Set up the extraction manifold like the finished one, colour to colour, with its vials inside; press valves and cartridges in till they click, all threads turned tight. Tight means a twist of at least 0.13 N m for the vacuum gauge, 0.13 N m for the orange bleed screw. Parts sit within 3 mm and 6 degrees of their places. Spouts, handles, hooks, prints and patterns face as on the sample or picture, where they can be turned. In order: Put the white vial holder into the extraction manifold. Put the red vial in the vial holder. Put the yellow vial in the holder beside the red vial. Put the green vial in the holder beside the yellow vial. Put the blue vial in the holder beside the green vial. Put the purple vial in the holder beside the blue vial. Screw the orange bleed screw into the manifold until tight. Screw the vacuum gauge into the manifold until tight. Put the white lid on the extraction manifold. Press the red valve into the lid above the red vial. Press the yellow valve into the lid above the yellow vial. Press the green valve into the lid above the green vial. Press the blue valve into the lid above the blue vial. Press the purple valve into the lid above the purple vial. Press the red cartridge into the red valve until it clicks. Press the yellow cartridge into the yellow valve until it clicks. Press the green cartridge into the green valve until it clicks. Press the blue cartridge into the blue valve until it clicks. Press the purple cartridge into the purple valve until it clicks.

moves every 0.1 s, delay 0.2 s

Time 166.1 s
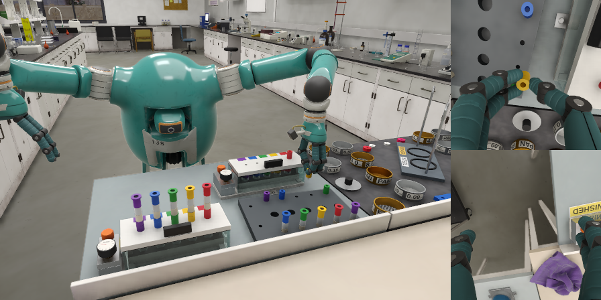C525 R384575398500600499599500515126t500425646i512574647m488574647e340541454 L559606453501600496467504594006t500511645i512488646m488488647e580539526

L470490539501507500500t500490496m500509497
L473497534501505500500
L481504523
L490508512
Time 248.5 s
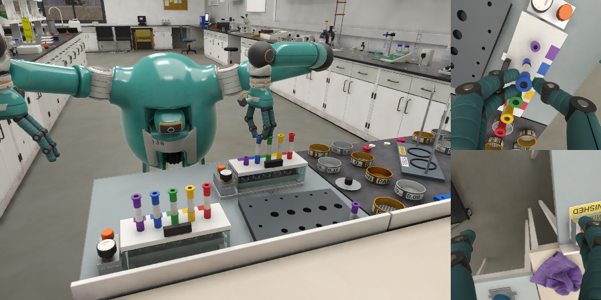C525 R384575398500600499599500515126t500425646i512574647m488574647e340541454 L525589465503600499437502578016t500517646i512484647m488484647e578538515

L500499500499500499500
L499496501497500498500
L499495502496500499500t500501500
L500497501
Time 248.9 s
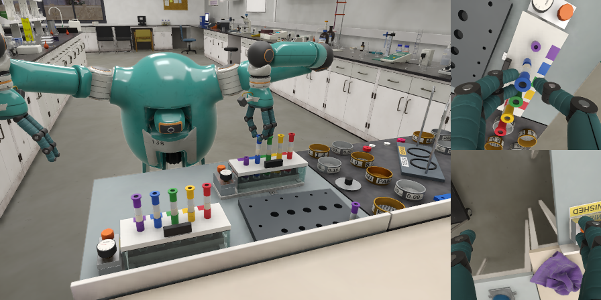C525 R384575398500600499599500515126t500425646i512574647m488574647e340541454 L524588465504600497437505578018t500518646i512483647m488482647e578538516

Li500499500
hold
hold
Lt500494500i500505500m500505500
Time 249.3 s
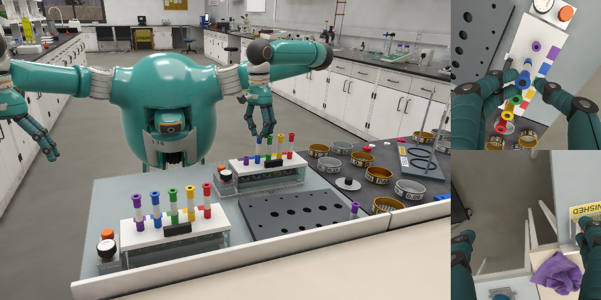C525 R384575398500600499599500515126t500425646i512574647m488574647e340541454 L524588465504600495437506578020t500519646i512482647m488482647e578537517

hold
Lt500494500i500505500m500506500
Lt500499500m500501500
Lt500492497i500506498m500506498
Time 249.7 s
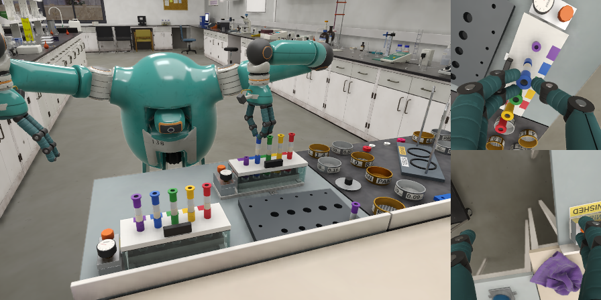C525 R384575398500600499599500515126t500425646i512574647m488574647e340541454 L524588465504600495437506578012t500515646i512485647m488486647e578537517

Lt500485492i500511495m500511495
Lt500480489i500515493m500515493
Lt500482491i500514494
L500502500t500489495i500510496m500511496
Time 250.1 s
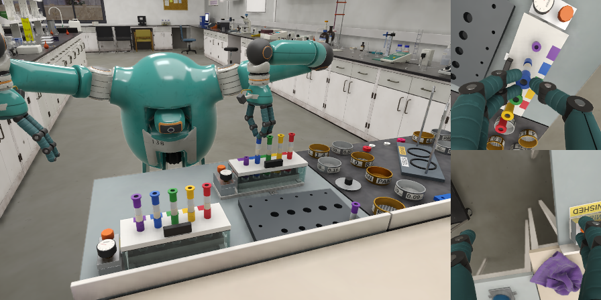C525 R384575398500600499599500515126t500425646i512574647m488574647e340541454 L524587465504600495437506578004t500510644i512489646m488489646e578537517

L500503500t500488495i500511496
L499505501t500488494i500511495m500511495
L500507501
L500509500
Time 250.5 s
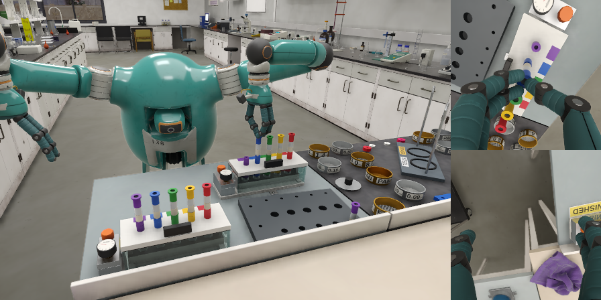C525 R384575398500600499599500515126t500425646i512574647m488574647e340541454 L524587465504600495437506578000t500507643i512490645m488490645e578537517

L501511500
L502512500
L502514500
L502515500
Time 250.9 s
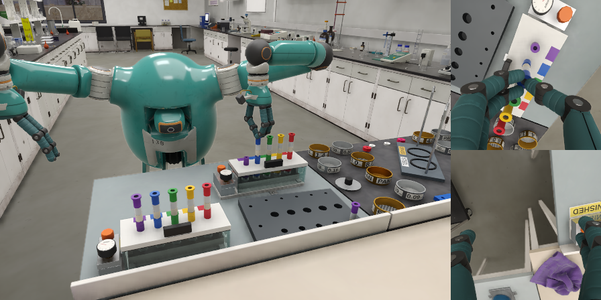C525 R384575398500600499599500515126t500425646i512574647m488574647e340541454 L524588466504600495437507578000t500507642i512490645m488490645e578538517

L502513500
L502510500
L501505500
L501503499
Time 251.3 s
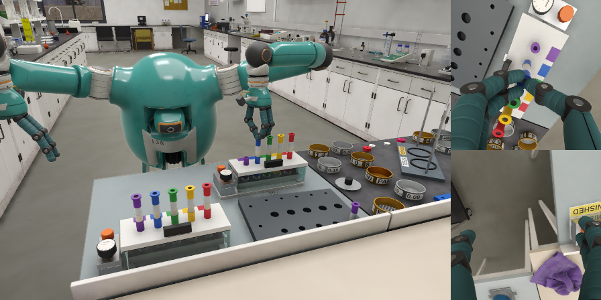C525 R383575398500600499599500515126t500425646i512574647m488574647e340541454 L524589466504600495437507578000t500507642i512490645m488490645e578538517

hold
L501503500
hold
hold
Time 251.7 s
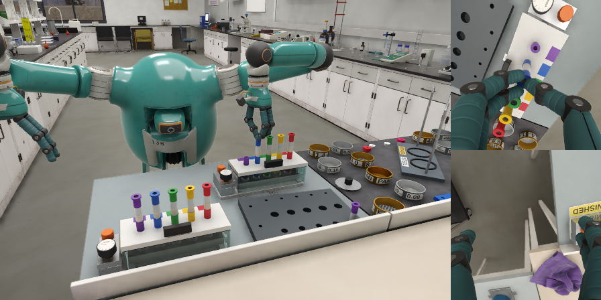C525 R384575398500600499599500515126t500425646i512574647m488574647e341541454 L524589466504600495437506578000t500507642i512490645m488490645e578538517

L501501500t500490495i500509496m500509496
L501498500t500499499i500501499m500501499
L501494499t500510502i500492501m500492501
L502489498t500514503i500489502m500489502
L508488493t500513503i500490502m500490502
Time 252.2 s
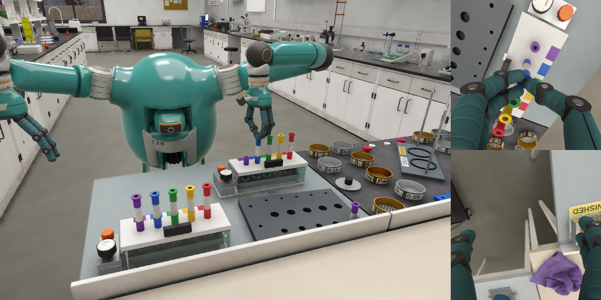C525 R384575398500600499599500515126t500425646i512574647m488574647e340541454 L524588465504600496437506578003t500509643i512489645m488489645e578538517

L517491486
L528501475500498500500i500498500m500498500
L537511467500497500500
L541517464500496500500e500505495
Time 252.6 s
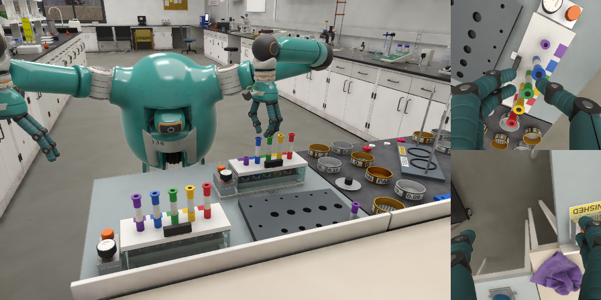C525 R384575398500600499599500515126t500425646i512574647m488574647e340541454 L531585459504600495436506577025t500522645i512480647m488480647e578538517

L542519464500495500500e499504492
L542520463500495500500
L542520463500495500500
L542520463500495500500
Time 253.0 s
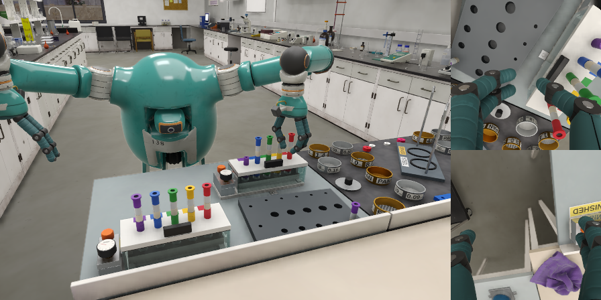C525 R384575398500600499599500515126t500425646i512574647m488574647e340541455 L550593444503600497431505572025t500522646i512480646m488480646e578541513

L542520463500495500500
L541520463499495500500
L540521464499496500500
L538521466
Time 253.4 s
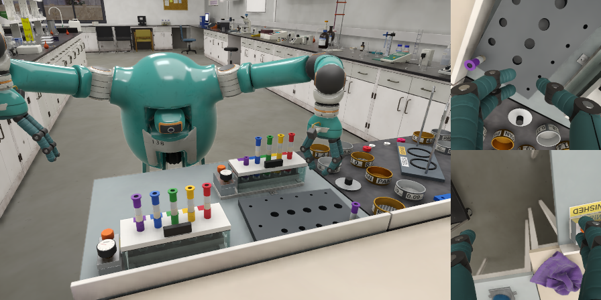C525 R384575398500600499599500515126t500425646i512574647m488574647e340541454 L566600430503600498426503568025t500522646i512480646m488480646e577544506

L535519469500498499500
L524515477
L514511486
L506506494
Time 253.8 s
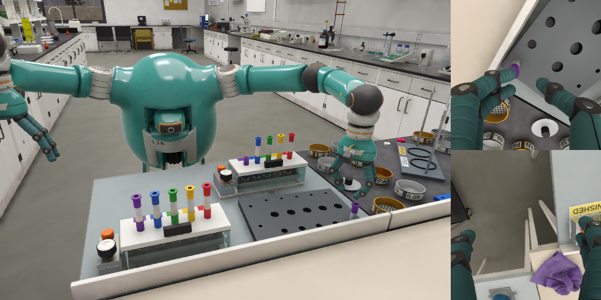C525 R384575398500600499599500515126t500425646i512574647m488574647e340541454 L583609415503600499424503565025t500522646i512480646m488479646e570552490

hold
L500500499499500500500
hold
L499501500
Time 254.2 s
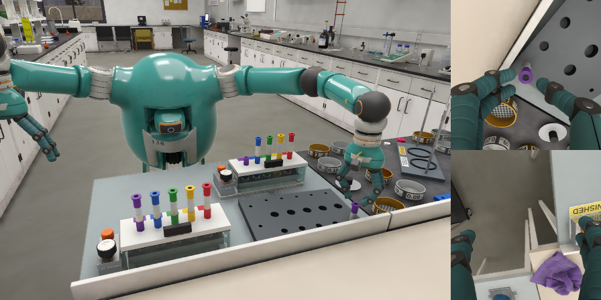C525 R384575398500600499599500515126t500425646i512574647m488574647e340541454 L584610414504600498424504565025t500522646i512480646m488479646e569553488

L499505500
L499509501
L499511501
L500510500
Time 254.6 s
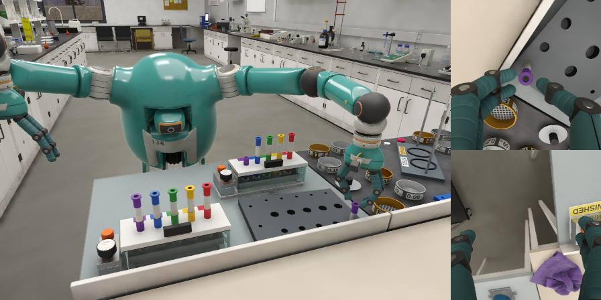C525 R384575398500600499599500515126t500425646i512574647m488574647e340541454 L584612414504600497424504565025t500522646i512480646m488479646e569553489

L500506500
hold
hold
hold
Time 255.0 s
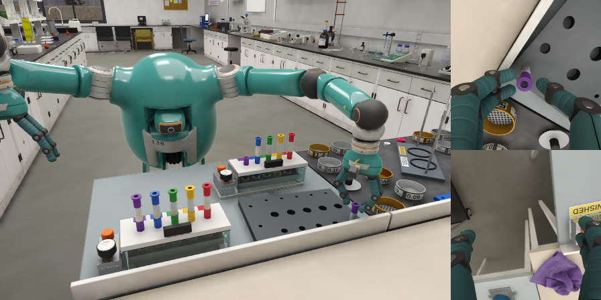C525 R384575398500600499599500515126t500425646i512574647m488574647e340541454 L584615414504600497424504565025t500522646i512480646m488479646e569555489

Lt500495500i500505500m500505500
hold
L500500500500501500500t500495500m500505500
Lt500495500i500505500m500505500
Lt500495500i500505500m500505500
Lt500497500i500505500m500505500
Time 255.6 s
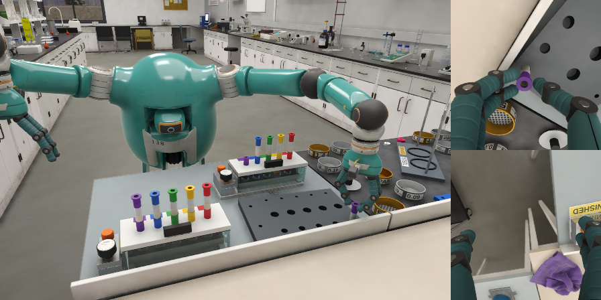C525 R384575398500600499599500515126t500425646i512574647m488574647e340541454 L584615414504600497424504565016t500517646i512484646m488484646e569555489

Lt500497499i500501499m500501499
L500498500t500494497i500503498m500503498
L500495500500499500500t500490495i500505497m500505497
L500492500t500491496i500506497m500506497
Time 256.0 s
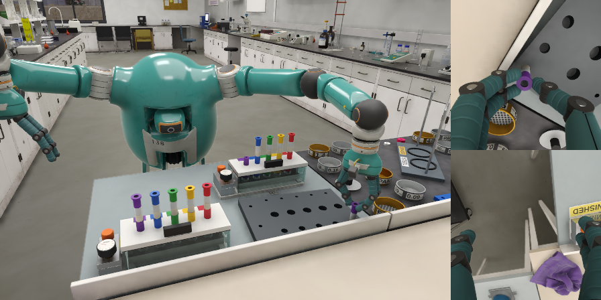C525 R384575398500600499599500515126t500425646i512574647m488574647e340541454 L584615414504600497424504565012t500515646i512486647m488487647e569555489

L500487500i500507498m500507498
L498482501e499488500
L488480508500501500500e505487512
L475480518e512487521
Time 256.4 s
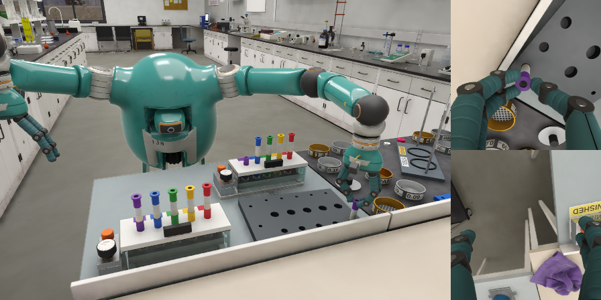C525 R384575398500600499599500515126t500425646i512574647m488574647e340541454 L584612414504600497424504565010t500513645i512486646m488486646e569553489

L465478526501503500500e512485527
L460472529500504500500
L457473532501505501500
L456472531501506501500
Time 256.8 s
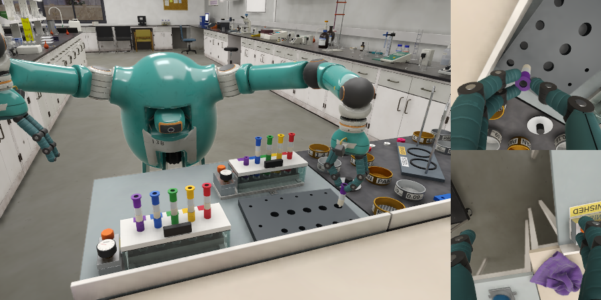C525 R384575398500600499599500515126t500425646i512574647m488574647e340541455 L574602421504600497425505566010t500513645i512486647m488486647e573547497

L456473532501507501500
L456473532501508501500
L455472532502508501500
L456472531502507501500
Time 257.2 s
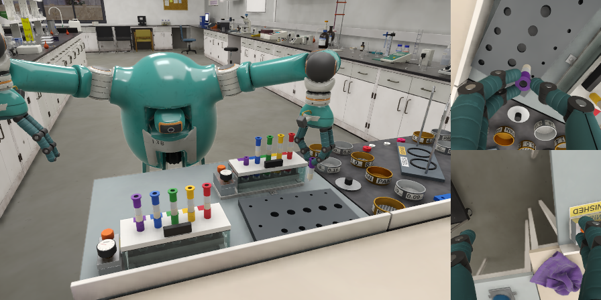C525 R384575398500600499599500515126t500425646i512574647m488574647e340541454 L553589436503600497433504574010t500513645i512486647m488486647e576540508

L456472531501507501500
L456473531501507501500
L454480532502506501500e494488495
L455490531502505501500
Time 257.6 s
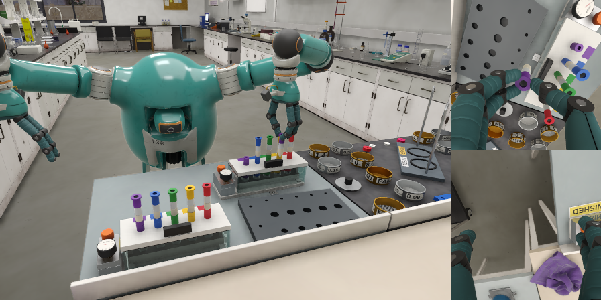C525 R384575398500600499599500515126t500425646i512574647m488574647e340541454 L536579448502600498440503580010t500513645i512486647m488486647e576537509

L466514523501504501500
L479534514
L490534506
L497522501
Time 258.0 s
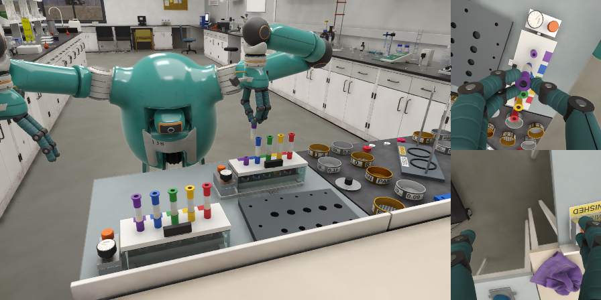C525 R384575398500600499599500515126t500425646i512574647m488574647e341541454 L519576461502600499446502584010t500513645i512486647m488486647e574534507

L499511500
L500504500t500493498i500507497m500507497
hold
hold
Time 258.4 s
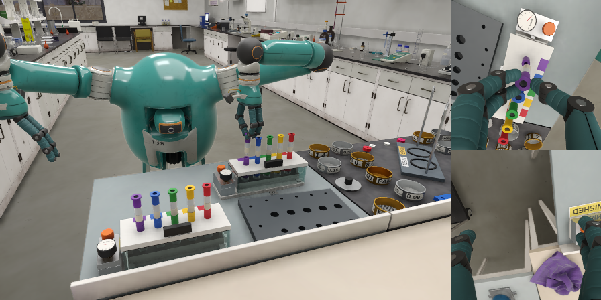C525 R384575398500600499599500515126t500425646i512574647m488574647e341541454 L516587463501600499447501585010t500513645i512486646m488486647e575537507

L500501499498501500500
L499502499496501500500
L499503500497500500500
L500504500
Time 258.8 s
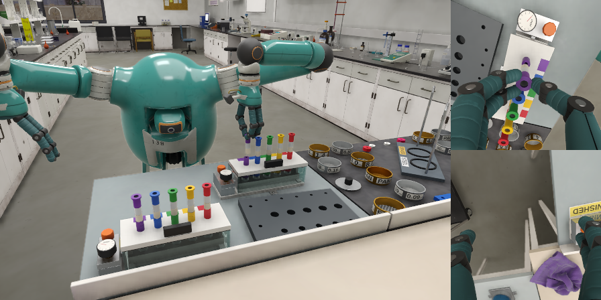C525 R384575398500600499599500515126t500425646i512574647m488574647e340541454 L516587462501600497447503585010t500514646i512487646m488487646e575537508

L500504499
L500503500
L500502500
hold
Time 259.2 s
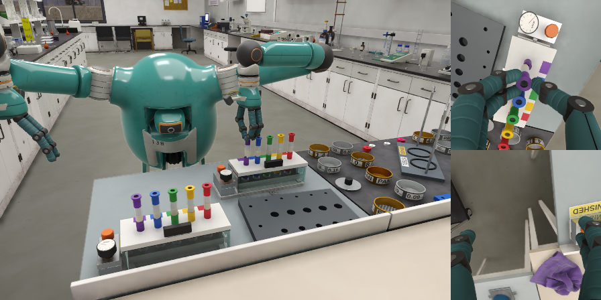C525 R384575398500600499599500515126t500425646i512574647m488574647e340541454 L516589462501600496447504585010t500514646i512487646m488487646e575538508

hold
L500498500
L500496500
L499496500
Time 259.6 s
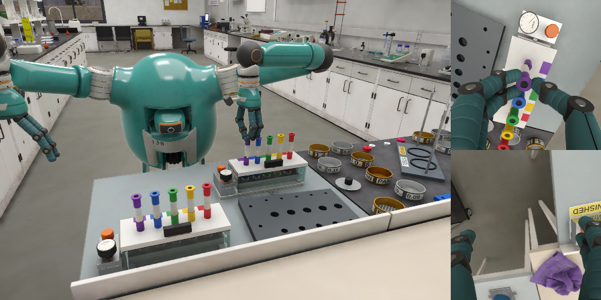C525 R384575398500600499599500515126t500425646i512574647m488574647e340541454 L516589462501600496447504585010t500514646i512487646m488487646e575538508

hold
L500500500
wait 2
Lt500491496i500505498m500505498
L501500500502500501500
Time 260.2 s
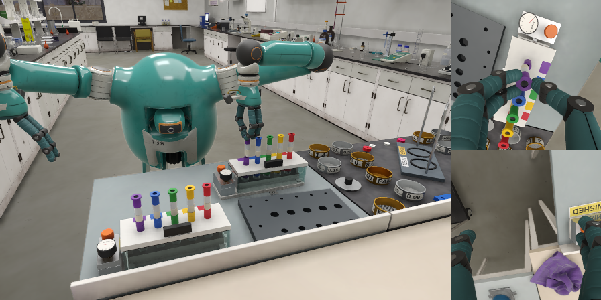C525 R384575398500600499599500515126t500425646i512574647m488574647e340541454 L516588462501600496447504585010t500514646i512487646m488487646e575537508

L501500499506500503500
L501501498507500504500
L501502498
L500503500
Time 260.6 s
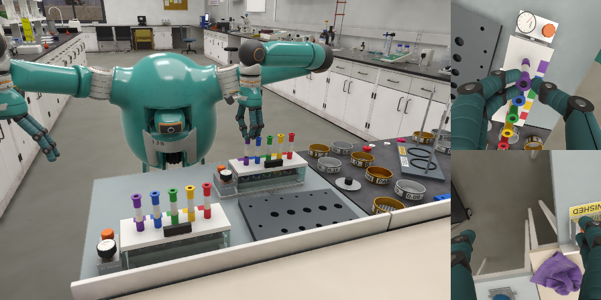C525 R384575398500600499599500515126t500425646i512574647m488574647e340541454 L516588462498600501447498585010t500514645i512486646m488487646e575538507

L499504501
L500503500
hold
hold
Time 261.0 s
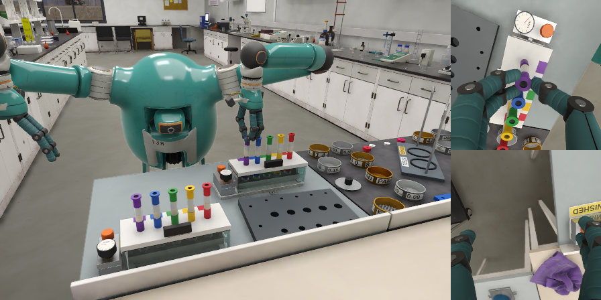C525 R384575398500600499599500515126t500425646i512574647m488574647e340541454 L516589462497600503447496585010t500513645i512486646m488487646e575538507

hold
L500498500
L500495500501500500500
hold
hold
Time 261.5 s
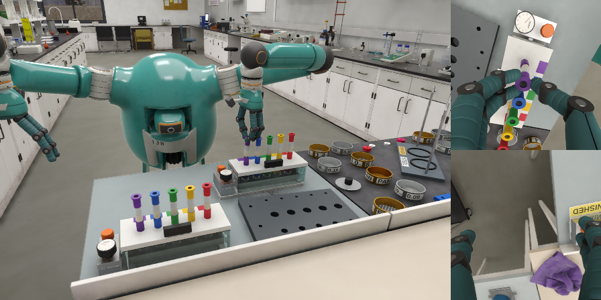C525 R384575398500600499599500515126t500425646i512574647m488574647e340541454 L516589462497600503447496585010t500513645i512486646m488487646e575538507

hold
L499500501498500499500
L499500502496500498500
L499502501
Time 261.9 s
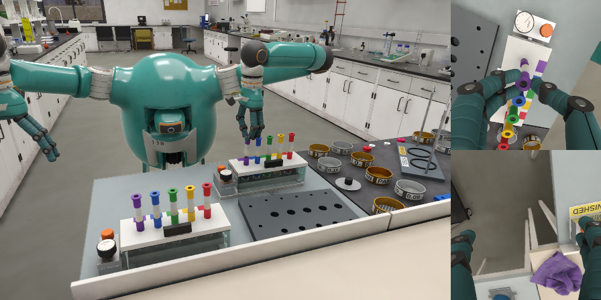C525 R384575398500600499599500515126t500425646i512574647m488574647e340541454 L516588462497600504447495585010t500513645i512486646m488487646e575538507

L500504500499499499500
Le500496502
L500501500500500500500
hold
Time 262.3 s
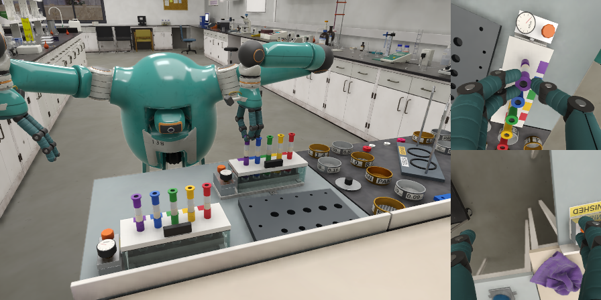C525 R384575398500600499599500515126t500425646i512574647m488574647e340541454 L516589462499600500446500584010t500513645i512486646m488487646e575538507

hold
Lt500494498i500505499m500505499
Lt500498500i500502500m500502500
Lt500501500i500499500m500499500
Lt500502500i500498500m500498500
Lt500502499i500497499m500497499
hold
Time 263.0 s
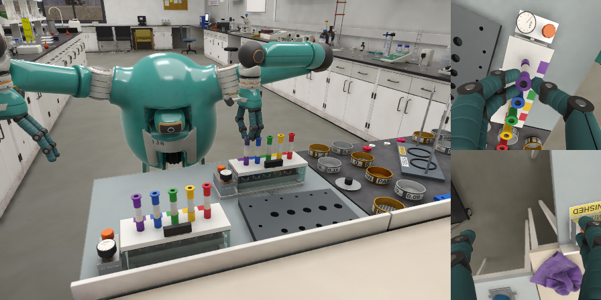C525 R384575398500600499599500515126t500425646i512574647m488574647e340541454 L516589462499600500446500584013t500515646i512485646m488485646e575537507

Li500499500m500499500
Lt500502500
L500499500499500500500
L500497500497500498500m500499501
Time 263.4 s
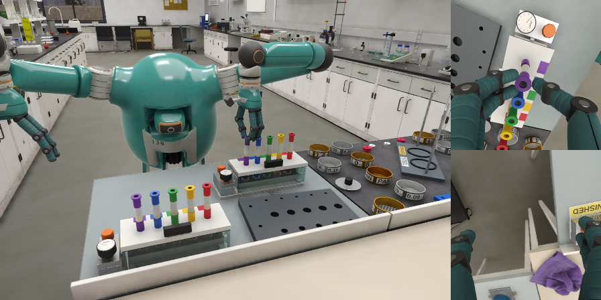C525 R384575398500600499599500515126t500425646i512574647m488574647e340541454 L516589462499600500446500584017t500517645i512483646m488483646e575537507

L499495501495500496500
L499497501497500496500i500499500
L499499500t500501501
L500500499500500500500
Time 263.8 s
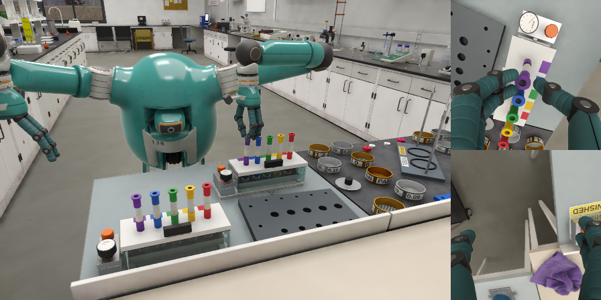C525 R384575398500600499599500515126t500425646i512574647m488574647e340541454 L515587462503600495447506584019t500518645i512483646m488482647e575536507

hold
hold
Lt500495500i500503501m500505500
Lt500494500i500504501m500506500
